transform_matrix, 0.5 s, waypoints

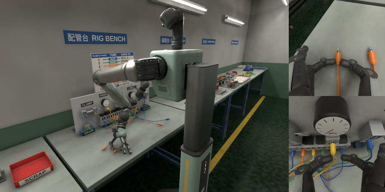R 576 -154 156, 58 -12 -81, 0 -99 14, 18, tips 0 -19 129, 23 103 129, 0 17 130, -23 103 129. L 277 320 7, -32 59 -74, 93 34 -13, 7, tips 0 16 129, 23 -80 144, 0 -9 131, -23 -95 136. Base. Camera -458 797 637, 67 -68 -29, -72 -70 -2
right matrix: 0.816 -0.003 0.577 0.576 0.079 -0.990 -0.117 -0.154 0.572 0.140 -0.808 0.156; gripper: 0.018; thumb: 0.000 -0.019 0.129; index: 0.023 0.103 0.129; middle: 0.000 0.017 0.130; ring: -0.023 0.103 0.129
left matrix: -0.170 0.932 -0.319 0.277 0.732 0.336 0.592 0.320 0.659 -0.133 -0.740 0.007; gripper: 0.007; thumb: 0.000 0.016 0.129; index: 0.023 -0.080 0.144; middle: 0.000 -0.009 0.131; ring: -0.023 -0.095 0.136
base: 0.000 0.000 0.000

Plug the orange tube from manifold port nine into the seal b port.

right matrix: 0.816 -0.003 0.578 0.576 0.078 -0.990 -0.116 -0.154 0.572 0.140 -0.808 0.156; gripper: 0.008; thumb: 0.000 -0.018 0.129; middle: 0.000 0.007 0.131
left matrix: -0.178 0.934 -0.309 0.278 0.727 0.337 0.598 0.320 0.663 -0.118 -0.739 0.005; gripper: 0.000; thumb: 0.000 -0.001 0.118; middle: 0.000 0.017 0.110; ring: -0.023 -0.089 0.140
